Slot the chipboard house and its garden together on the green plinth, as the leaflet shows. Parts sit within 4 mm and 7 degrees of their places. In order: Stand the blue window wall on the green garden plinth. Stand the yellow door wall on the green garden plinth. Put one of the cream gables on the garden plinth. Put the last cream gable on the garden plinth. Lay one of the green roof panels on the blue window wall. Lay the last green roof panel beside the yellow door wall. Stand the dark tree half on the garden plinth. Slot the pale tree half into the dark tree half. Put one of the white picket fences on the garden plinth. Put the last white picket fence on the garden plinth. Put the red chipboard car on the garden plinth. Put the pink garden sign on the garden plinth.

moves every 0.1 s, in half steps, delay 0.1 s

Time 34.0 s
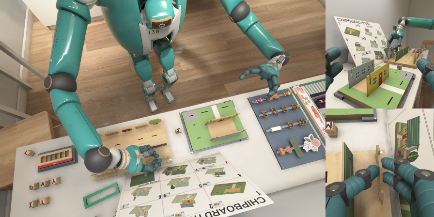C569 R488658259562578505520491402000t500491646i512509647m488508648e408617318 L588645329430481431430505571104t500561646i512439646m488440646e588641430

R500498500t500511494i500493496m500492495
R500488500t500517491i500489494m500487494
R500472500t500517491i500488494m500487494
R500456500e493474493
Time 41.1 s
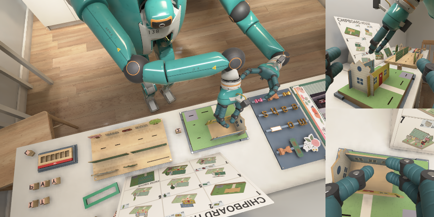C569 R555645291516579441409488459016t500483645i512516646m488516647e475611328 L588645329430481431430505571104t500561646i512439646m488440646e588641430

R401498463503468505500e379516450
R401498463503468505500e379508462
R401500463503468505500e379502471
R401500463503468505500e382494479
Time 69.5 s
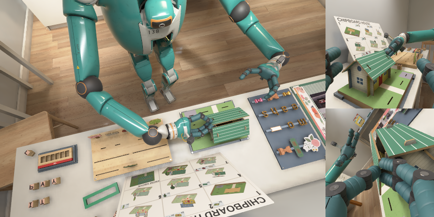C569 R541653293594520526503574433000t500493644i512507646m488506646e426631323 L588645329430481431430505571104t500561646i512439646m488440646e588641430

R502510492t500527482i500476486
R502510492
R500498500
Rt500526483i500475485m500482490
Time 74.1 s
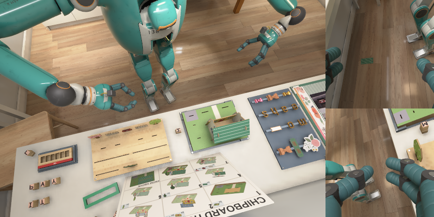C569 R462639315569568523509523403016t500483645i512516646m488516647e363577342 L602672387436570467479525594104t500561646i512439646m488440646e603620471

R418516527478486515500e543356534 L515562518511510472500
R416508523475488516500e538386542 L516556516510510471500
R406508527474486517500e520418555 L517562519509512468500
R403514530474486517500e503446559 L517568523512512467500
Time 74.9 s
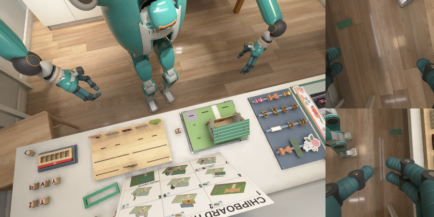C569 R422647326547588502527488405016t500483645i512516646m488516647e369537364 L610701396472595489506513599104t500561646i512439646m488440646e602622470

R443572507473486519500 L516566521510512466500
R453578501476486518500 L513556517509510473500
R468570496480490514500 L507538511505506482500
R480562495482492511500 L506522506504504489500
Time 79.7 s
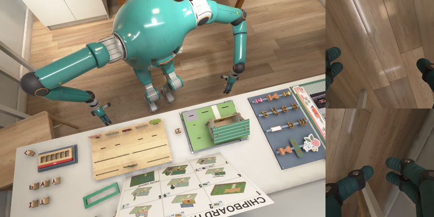C569 R398757324520591464559459430016t500483645i512516646m488516647e373633326 L615779403499600501519499598104t500561646i512439646m488440646e608681466

R500544500e504546493 L500546500e502542497
R500542500e506544490 L500542500e504538498
R500540500e507544488 L500540500e504536498
R501538498e507542488 L500540500e504536498
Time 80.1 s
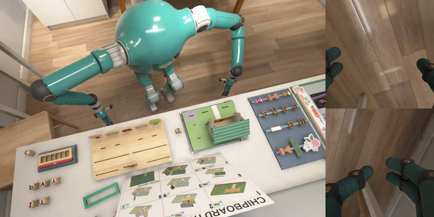C569 R398766324520591464559459430016t500483645i512516646m488516647e374642324 L615789403499600501519499598104t500561646i512439646m488440646e609689465

R500540500e505542491 L500540500e504536498
R499542502e505544491 L500540500e505536496
R500540500e507544488 L500540500e506536497
R501538498e511542485 L501540498e506536497
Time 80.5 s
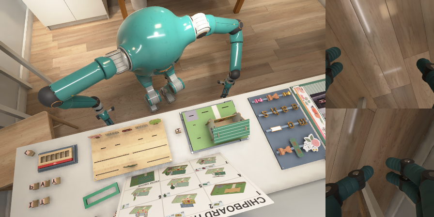C569 R398774324520591464559459430016t500483645i512516646m488516647e375649322 L615797403499600501519499598104t500561646i512439646m488440646e609695465

R500540500e511544485 L501542498e506536497
R500542500e509546484 L500540500e506536497
R501538498e512544484 L500538500e508532498
R501538498e511544485 L500540500e509532496
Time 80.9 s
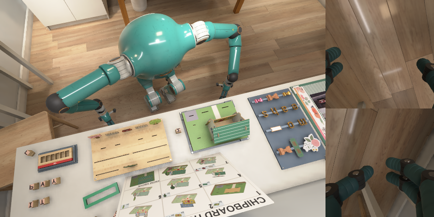C569 R398784324520591464559459430016t500483645i512516646m488516647e378661318 L615807403499600501518499598104t500561646i512439646m488440646e611705464

R500538500e511544485 L500538500e507532495
R500538500498500499500e509546484 L501538498e506534497
R500536500e512546484 L501536498e509532496
R501532498e516542479 L500532500e511526497
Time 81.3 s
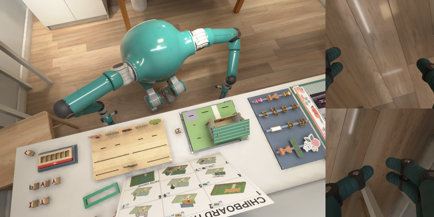C569 R398792324521591463559459431016t500483645i512516646m488516647e380671314 L615815403499600501518499598104t500561646i512439646m488440646e613712463

R500526500e516534479 L500524500498500499500e511520497
R501520498e510526487 L501518498e506514497
R501514498e503516495 L500514500e504510498
hold
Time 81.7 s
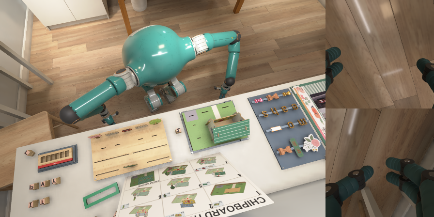C569 R399797324521591463559459431016t500483645i512516646m488516647e383677311 L615819402500600500518500598104t500561646i512439646m488440646e615715462

L500502500
hold
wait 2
B500500496
B500500487
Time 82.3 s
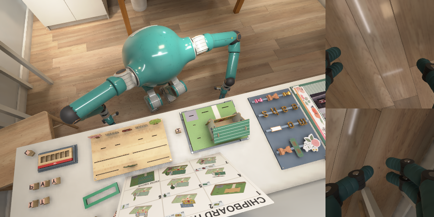C569 R399797324521591463559459431016t500483645i512516646m488516647e383677311 L615819402500600500518500598104t500561646i512439646m488440646e615715462

B500500474
B501500461
B501500450
B501500441
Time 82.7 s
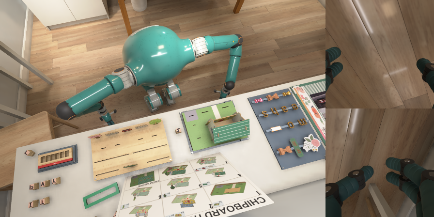C569 R391797330518591462554459426016t500483645i512516646m488516647e375677318 L613819392500600500526500597104t500561646i512439646m488440646e617715452

B501500433
B501500429
B501500426
B501500426
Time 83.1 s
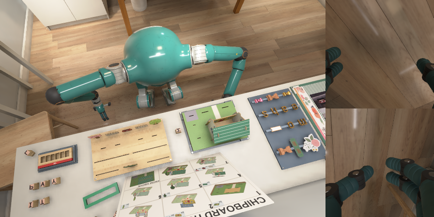C569 R373797351509591459536459416016t500483645i512516646m488516647e352677347 L603819362500600500547500588104t500561646i512439646m488440646e620715415

B501500428
B500500433
B500500440
B501500449
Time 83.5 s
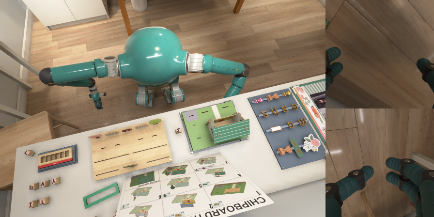C569 R361797372501591458519459411016t500483645i512516646m488516647e341677369 L589819339500600500563500578104t500561646i512439646m488440646e616715392

B501500459
B501500471
B500500485
hold
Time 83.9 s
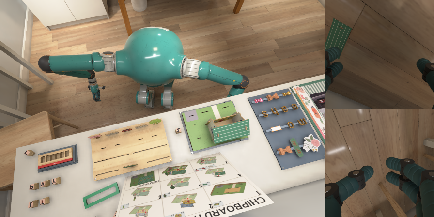C569 R355797388495591458507459409016t500483645i512516646m488516647e335677387 L577819325500600500572500569104t500561646i512439646m488440646e611715373

hold
hold
hold
hold
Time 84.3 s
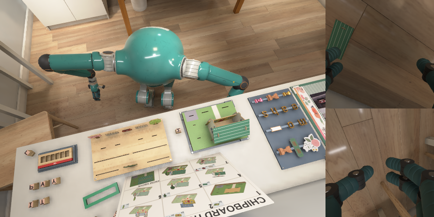C569 R355797388495591458507459409016t500483645i512516646m488516647e335677388 L576819324500600500573500569104t500561646i512439646m488440646e611715373

R500504500 L500504500
R500516500e499518494 L500518502e501514494
R500534500e499538488 L500534502e501526490
R500544498e497548488 L500546500e501536488
R500548500e496548496 L500546498500500500500e499540490
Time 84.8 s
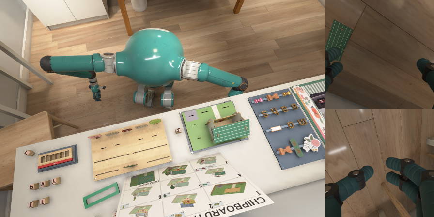C569 R355802388495591458507459409016t500483645i512516646m488516647e334684387 L576825324500600500573500568104t500561646i512439646m488440646e611721371

R500546500e496548502 L500546498e499538492
R500538500e498540500 L500538498e499532492
R500526500e500528496 L500524500e501520494
L500510500e502506498
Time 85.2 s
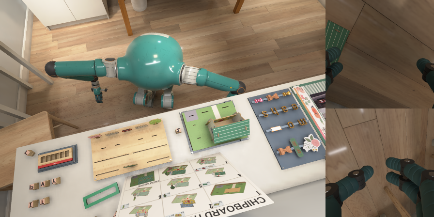C569 R355812388495591458507459409016t500483645i512516646m488516647e333693386 L576834324500600500573500569104t500561646i512439646m488440646e611728369

L500502500
hold
R500502500
hold
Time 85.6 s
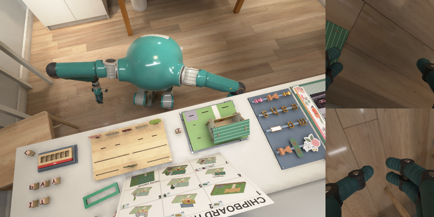C569 R355812388495591458507459409016t500483645i512516646m488516647e333693386 L576835324500600500573500568104t500561646i512439646m488440646e611728369

hold
Lt500504500i500497501m500497501
Lt500508500i500492501m500492501
Lt500511500i500489500m500489500
Li500491499m500490499
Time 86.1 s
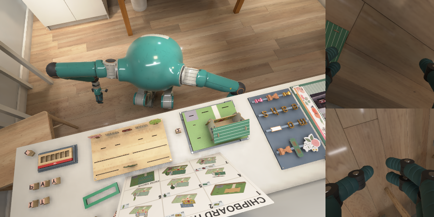C569 R355812388495591458507459409016t500483645i512516646m488516647e333693387 L576835324500600500573500568120t500569646i512431647m488432647e611728369

Lt500506499
Lm500498500
hold
Lt500501500i500499500
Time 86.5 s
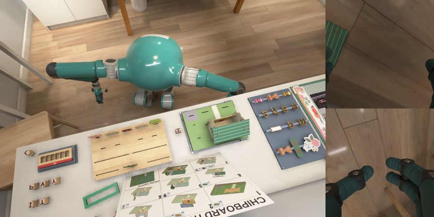C569 R355812388495591458507459409016t500483645i512516646m488516647e333693387 L576835324500600500573500568126t500575645i512427646m488426646e611728369

L498504496500502500500t500492500i500507500m500508500
L490512485500506500500t500487500i500513500m500512500
L483520472500510500500t500488500i500512500m500512500
L479526462500512500500t500491500i500511500m500511500
L477530458500514500500t500494500i500512500m500512500
